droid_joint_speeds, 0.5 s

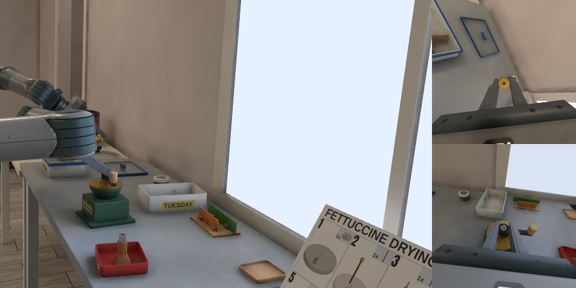R joints 97 11 -92 123 -139 100 102, 619 60 151, 82 9 -57, 11 -99 0, 26. L joints 126 66 -120 131 -129 76 156, 632 397 186, 75 21 -62, 66 -19 73, 29. Torso joints 558. Base. Camera 437 -1352 514, 34 92 -18, 94 -33 7

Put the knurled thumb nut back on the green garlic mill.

[0.03, 0.00, 0.02, 0.02, 0.04, 0.02, 0.01, 0.61, 0.00, -0.06, 0.03, -0.02, 0.10, 0.03, 0.03, 1.00, 0.000, 0.000, 0.000, 0.000]
